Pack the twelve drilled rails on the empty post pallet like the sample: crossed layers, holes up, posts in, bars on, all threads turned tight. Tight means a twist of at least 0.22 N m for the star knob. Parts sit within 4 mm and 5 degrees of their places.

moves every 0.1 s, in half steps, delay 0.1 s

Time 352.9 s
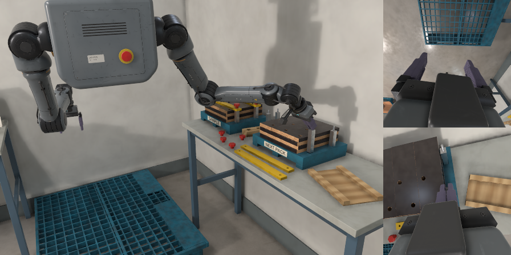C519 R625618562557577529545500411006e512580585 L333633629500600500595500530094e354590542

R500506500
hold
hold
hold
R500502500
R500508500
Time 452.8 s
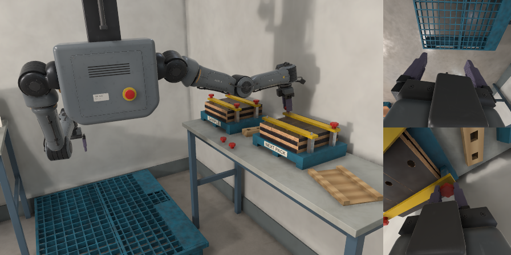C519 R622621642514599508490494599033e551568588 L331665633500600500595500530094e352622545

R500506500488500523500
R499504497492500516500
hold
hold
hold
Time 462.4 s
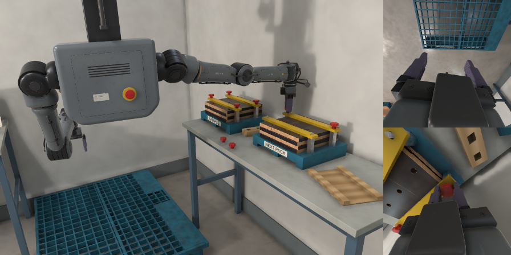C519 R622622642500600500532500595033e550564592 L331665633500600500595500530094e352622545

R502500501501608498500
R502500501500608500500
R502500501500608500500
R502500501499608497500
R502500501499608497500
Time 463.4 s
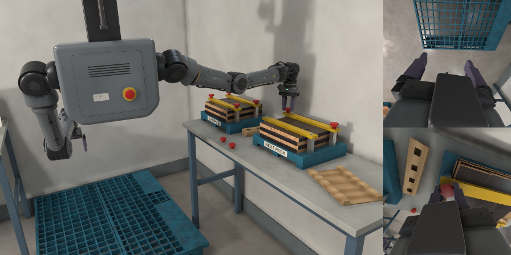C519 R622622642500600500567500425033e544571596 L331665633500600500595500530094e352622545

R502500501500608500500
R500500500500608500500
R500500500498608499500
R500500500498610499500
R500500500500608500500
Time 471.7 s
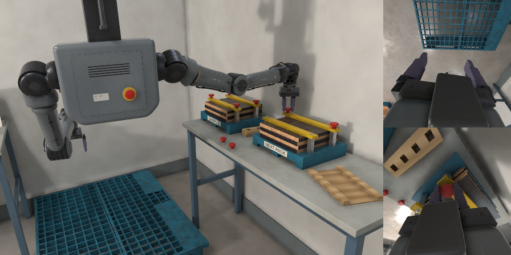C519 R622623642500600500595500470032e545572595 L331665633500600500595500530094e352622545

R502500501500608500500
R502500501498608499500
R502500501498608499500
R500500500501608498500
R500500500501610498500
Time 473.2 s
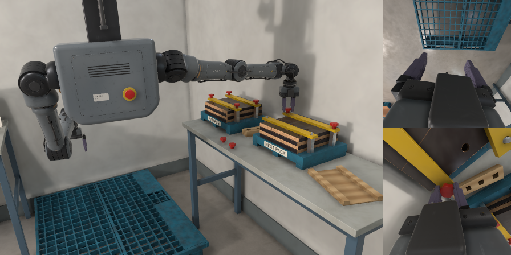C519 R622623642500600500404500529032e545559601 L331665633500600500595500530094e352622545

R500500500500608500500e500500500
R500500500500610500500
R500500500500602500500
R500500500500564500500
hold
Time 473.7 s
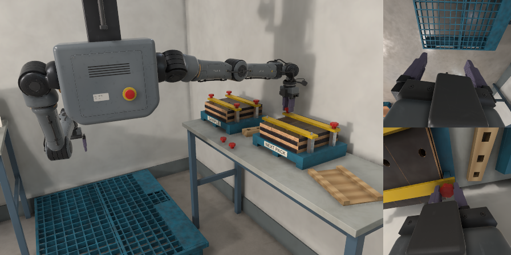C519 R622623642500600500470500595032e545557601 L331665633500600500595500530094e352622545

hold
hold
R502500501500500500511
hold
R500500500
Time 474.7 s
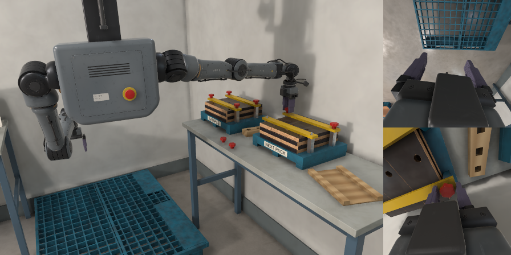C519 R622623642500600500472500596043e545557601 L331665633500600500595500530094e352622545

R500500500500400500500e499518497
R500500500500392500500
R500500500500390500500
R500500500500390500500e501526492
R500500500500392500500
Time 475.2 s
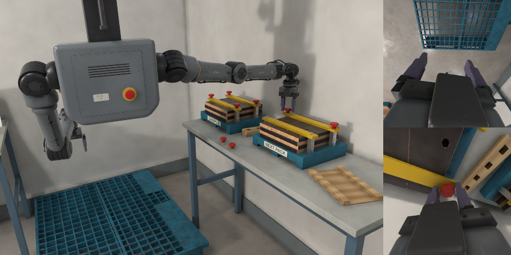C519 R622623642500600500405500532043e545563600 L331665633500600500595500530094e352622545

R500502500500392500500
R500500500500390500500
R500500500500392500500
R501500498499392502500
R501500498500392500500
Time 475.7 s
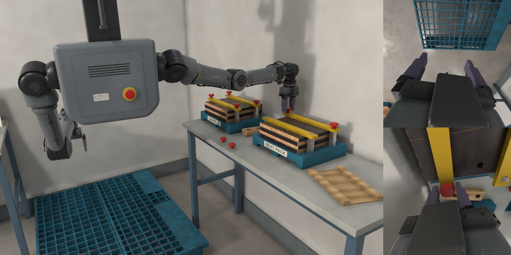C519 R622623642500600500425500434043e545570597 L331665633500600500595500530094e352622545

R502500501502392501500
R500502500499390502500
R500498500500392500500
R500500500502392501500
R500502500502392501500e515484488
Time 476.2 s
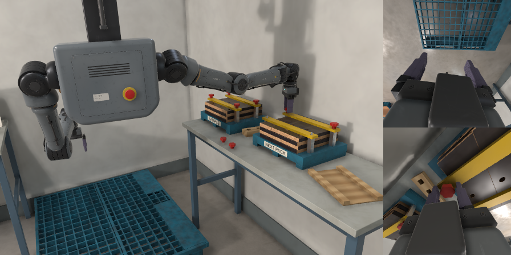C519 R622623642500600500519500402043e546572593 L331665633500600500595500530094e352622545

R500500500500392500500
R500498500500392500500
R500500500500392500500
R500500500500392500500
R500498500499392502500
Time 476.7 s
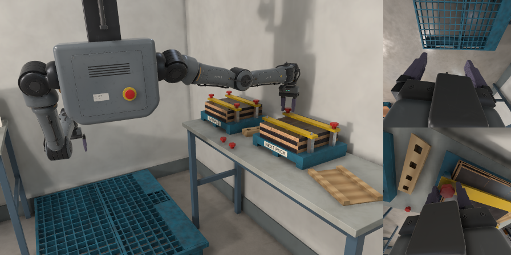C519 R622623642501600500595499468043e550563591 L331665633500600500595500530094e352622545

R500498500499392502500
R500500500502392501500
R500500500502390501500e503494499
R500498500500390500500
R499500502500392500500
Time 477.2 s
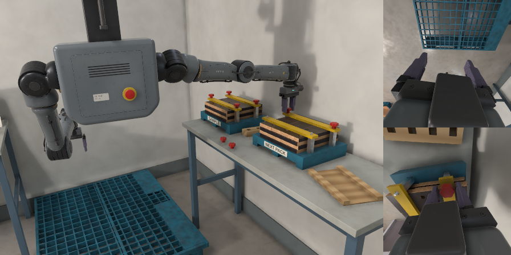C519 R622623642500600500575500566043e551558591 L331665633500600500595500530094e352622545

R502500501500392500500e498506499
R500500500500390500500
R498502499500390500500e500500500
R502500501500390500500e498506499
R502500501500392500500
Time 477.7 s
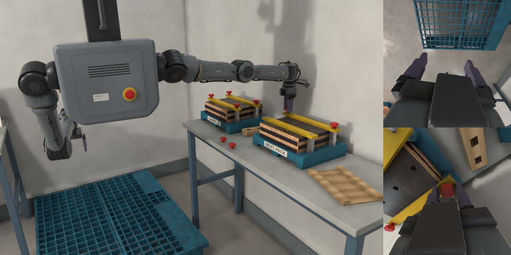C519 R622623642500600500481500598043e551559591 L331665633500600500595500530094e352622545

R500500500500416500500
R500498500500460500500
R500500500
hold
R500500500500500500480
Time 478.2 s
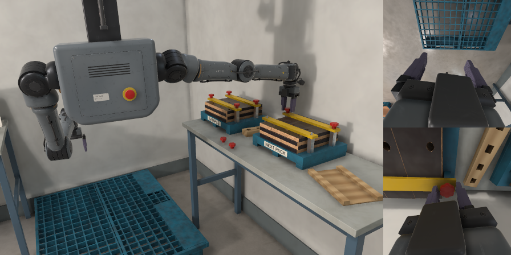C519 R622623642500600500437500578043e551557591 L331665633500600500595500530094e352622545

hold
hold
hold
hold
hold
hold
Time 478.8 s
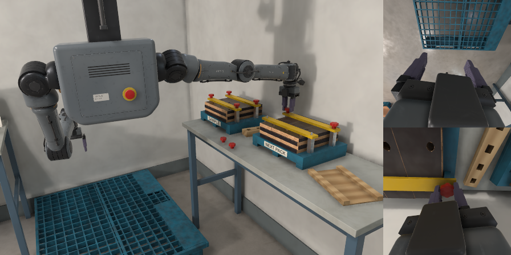C519 R622623642500600500437500577032e551557591 L331665633500600500595500530094e352622545

hold
R500500500500524500500
R500502500500566500500e498510499
R500502500500596500500
R500502500501604498500e496524499
R500502500501604498500
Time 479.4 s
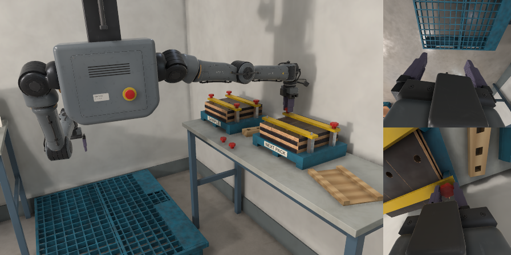C519 R622623642500600500495500600032e551560591 L331665633500600500595500530094e352622545

R500502500500604500500e489536502
R502502501500604500500
R500502500501604498500
R500502500501604498500
R502502501500604500500
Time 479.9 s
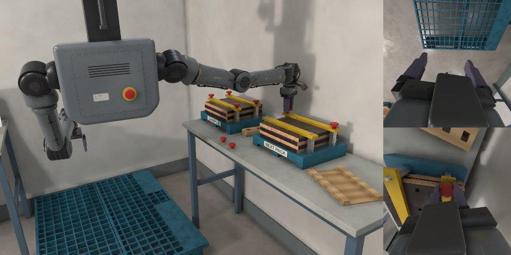C519 R622623642500600500581500558032e547570592 L331665633500600500595500530094e352622545

R502502501500604500500
R499502502498604499500
R500502500499602497500
R500502500499604497500
R502502501500604500500
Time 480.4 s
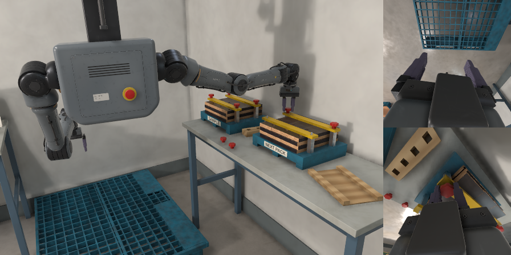C519 R622623642500600500593500463032e545573595 L331665633500600500595500530094e352622545

R502502501500602500500
R502502501498602499500
R500502500498604499500
R500502500501604498500
R500502500501604498500
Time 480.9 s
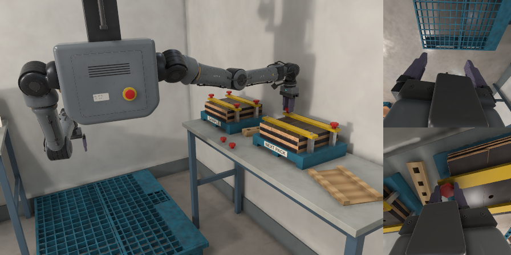C519 R622623642500600500520500402032e545567598 L331665633500600500595500530094e352622545

R500502500500604500500
R502502501500602500500
R500502500500602500500
R500502500500604500500
R500502500500604500500e502492501
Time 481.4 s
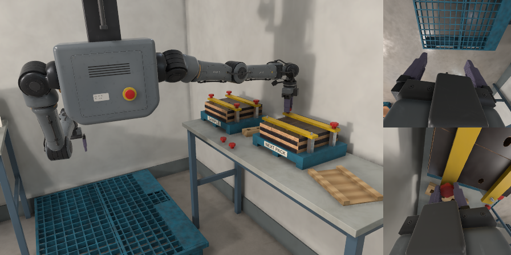C519 R622623642500600500429500430032e545559601 L331665633500600500595500530094e352622545

R500502500500604500500
R500502500500604500500e498504499
R500502500500604500500
R500502500500604500500e500498500
R500502500500604500500e501506498
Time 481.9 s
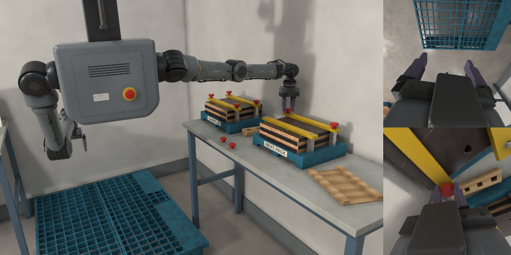C519 R622623642500600499402500522032e545559601 L331665633500600500595500530094e352622545

R500502500500604500500
R500502500500606500500e501502498
R500502500503584499500
R500502500503540499500
R498502499500514500500
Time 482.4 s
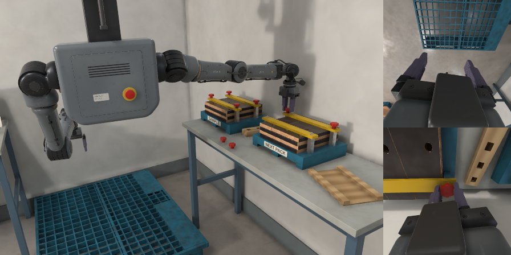C519 R622623642500600500443500582032e545559601 L331665633500600500595500530094e352622545

hold
hold
R498502499500504500516
hold
hold
hold
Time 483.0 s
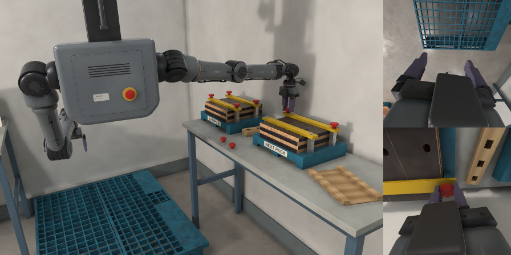C519 R622623642500600500444500583039e545560601 L331665633500600500595500530094e352622545

hold
hold
R502498501500476500500
R502500501500430500500
R501500498500400500500e498524493
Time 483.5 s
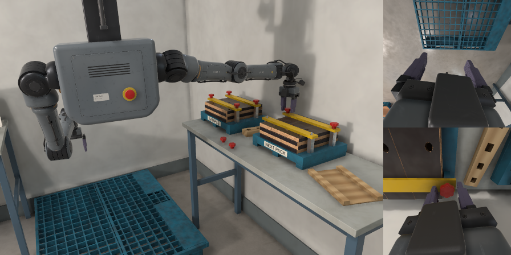C519 R622623642500600500426500567048e545560600 L331665633500600500595500530094e352622545

R500500500500392500500
R500500500500392500500
R500500500500392500500
R500500500500390500500e499534485
R500502500500390500500
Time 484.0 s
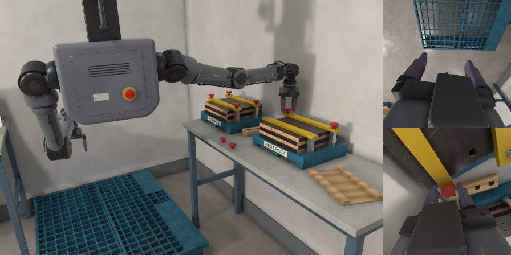C519 R622623642500600500405500470048e544569597 L331665633500600500595500530094e352622545

R500496500500416500500
R500488500500462500500
R500478500
R500470500
R500468500
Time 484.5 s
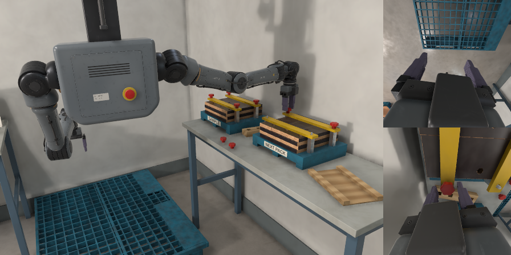C519 R622619642501600500423500436048e545571596 L331665633500600500595500530094e352622545

R500474500
R500484500
hold
R500498500
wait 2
B497503500
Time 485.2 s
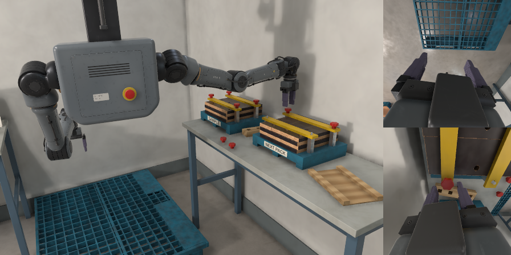C519 R622615642501600500423500437048e545570596 L331665633500600500595500530094e352622545

B489511500
B479522500
B471532500
B465539500
B463541500
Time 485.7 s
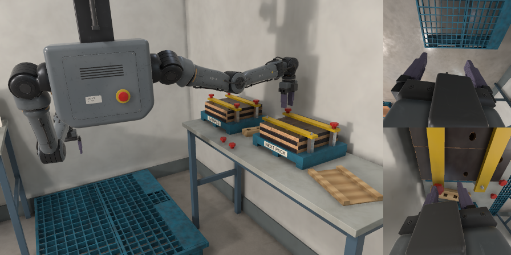C519 R615615629501600500423500437048e536570580 L324665620500600500595500530094e343622530

B466537500
B472531500
B480521500
B491510500
hold
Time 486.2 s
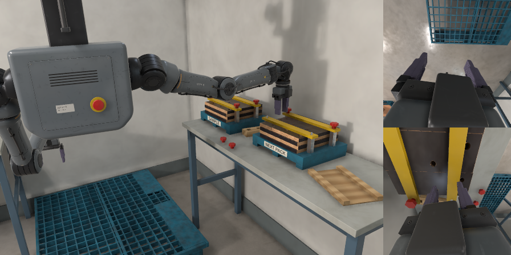C519 R603616609500600500423500437048e526570563 L312665599500600500595500530094e333622512

hold
hold
hold
hold
hold
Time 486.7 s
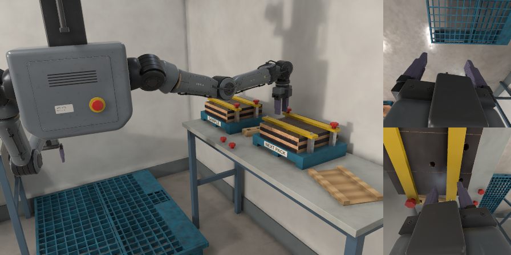C519 R603615610501600500423500437048e526570564 L313665600500600500595500530094e333622513

hold
hold
R491502503503500497500
R476502502506500494500
R453506503511500491500
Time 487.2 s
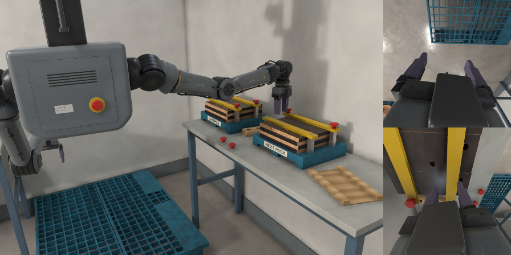C519 R602615610502600502423503437048e524576562 L313665600500600500595500530094e333622513

R433508505515500486500
R415512507518502483500
R403512507519504481500
R397510505516506482500
R396510507513508487500
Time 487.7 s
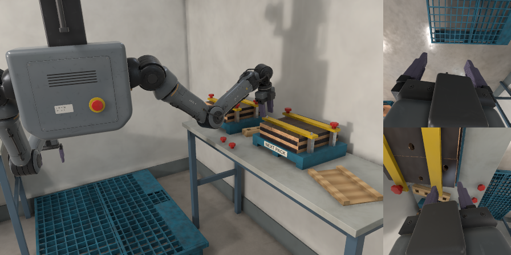C519 R581617611518597517424525441048e508605550 L313665600500600500595500530094e333622513

R399512510509510492500
R404518514504510495500
R413530526501510498500
R424544538497510501500
R435556550494508506500
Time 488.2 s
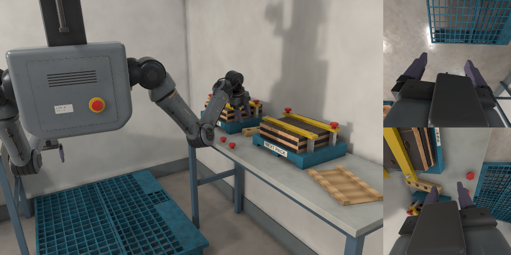C519 R555623616526594520420533449048e501614539 L313665600500600500595500530094e333622513

R443566557492508510500
R445570562491508514500
R446568560490506516500
R452560554490506516500
R460552544491506514500
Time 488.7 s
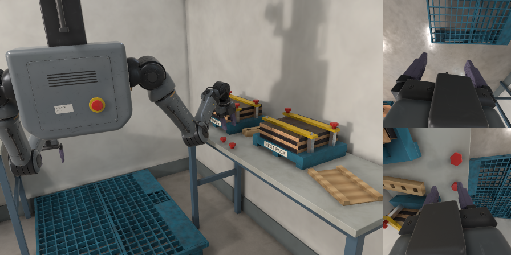C519 R539641631517598510414519453048e494613552 L313665600500600500595500530094e333622513

R471536530494504511500
R482520517496502505500
R493508508
hold
R500500500
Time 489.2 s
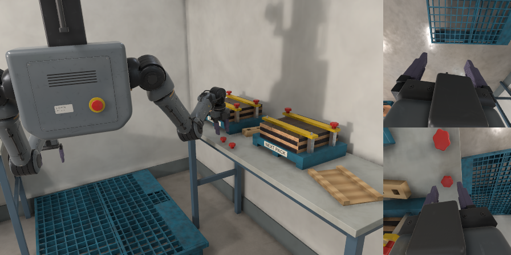C519 R533648637511599505411512455048e491612558 L313665600500600500595500530094e333622513

hold
hold
hold
R502506501499500504500
R502512501497500508500
R504518501495500509500
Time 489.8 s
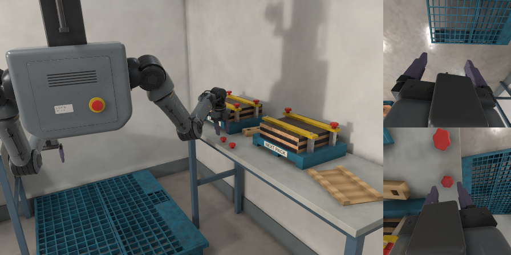C519 R534649637508600504411509455048e490612559 L313665600500600500595500530094e333622513

R504524501494500511500
R502528501496500511500
R499530502497500509500
R500528500
R502522501
